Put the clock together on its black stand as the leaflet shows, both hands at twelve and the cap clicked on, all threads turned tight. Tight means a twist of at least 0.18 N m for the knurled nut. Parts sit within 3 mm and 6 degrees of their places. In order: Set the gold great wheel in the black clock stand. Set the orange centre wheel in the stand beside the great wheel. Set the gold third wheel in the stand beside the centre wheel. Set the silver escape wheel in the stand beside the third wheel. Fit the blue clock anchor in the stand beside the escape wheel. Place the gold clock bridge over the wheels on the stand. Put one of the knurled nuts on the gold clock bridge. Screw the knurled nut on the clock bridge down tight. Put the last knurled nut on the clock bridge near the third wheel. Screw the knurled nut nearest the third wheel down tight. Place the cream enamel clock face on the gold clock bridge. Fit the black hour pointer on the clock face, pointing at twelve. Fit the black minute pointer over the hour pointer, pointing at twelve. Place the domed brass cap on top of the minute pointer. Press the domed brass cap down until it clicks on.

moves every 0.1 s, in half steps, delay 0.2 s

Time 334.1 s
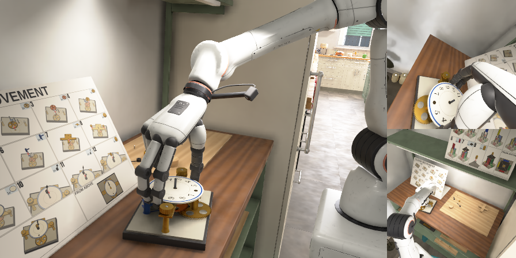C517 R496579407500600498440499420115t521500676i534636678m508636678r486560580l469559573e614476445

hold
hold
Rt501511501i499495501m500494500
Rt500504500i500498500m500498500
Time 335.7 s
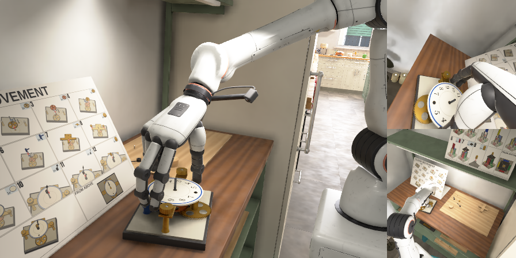C517 R496579407500600498440498420134t521489676i534644678m509645678r486557591l470557581e614476445

hold
R504498501l500500501
R504490501
R504478501
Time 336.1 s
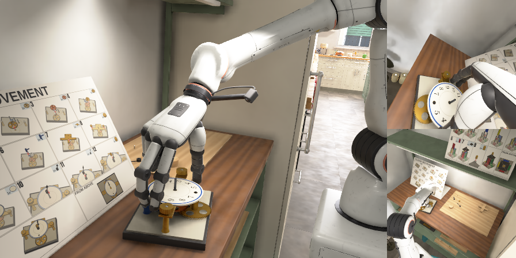C517 R496579407500600498440498420134t521489676i534644678m509645678r486557593l470555584e614476445

R503462503
R503450503
R504454501
R506470502
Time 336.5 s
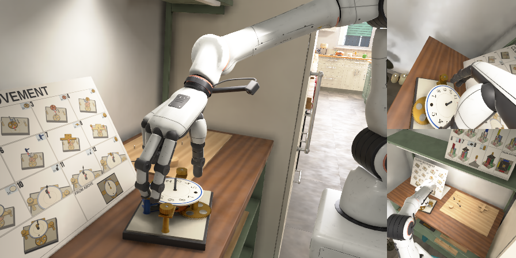C517 R496573407500600498440498420134t521489676i534644678m509645678r486557594l469555584e615476445

R504486501
hold
hold
hold
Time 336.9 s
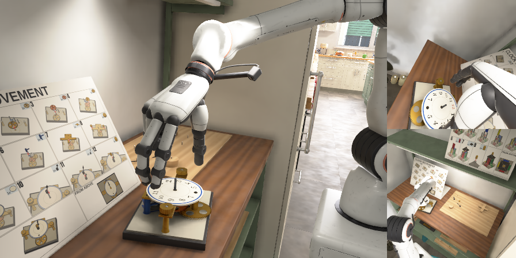C517 R497568407500600498440498420134t521489676i534644678m509645678r486557594l469555584e618476445

hold
Rt500499500i498501500m499491500
Rt500498500i494502500m498456490
Rt500497500i490503499m498427460
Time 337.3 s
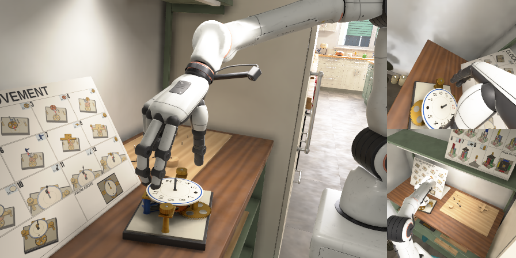C517 R497568407500600498440498420134t521489676i534644678m509644678r486557594l469555584e617476445

Rt500497499i490502498m500435436
Rm501466448
hold
Rt500499500m501499495
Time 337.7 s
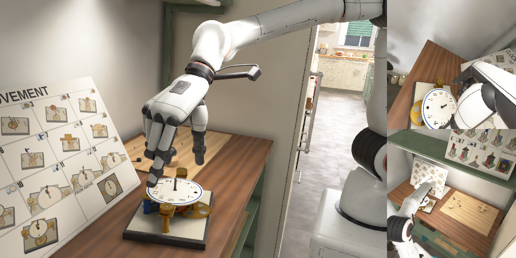C517 R497568407500600498440499420098t521486676i523644678m507565624r486557594l469555584e617476445

Ri500506498m500500493
hold
hold
R502486505
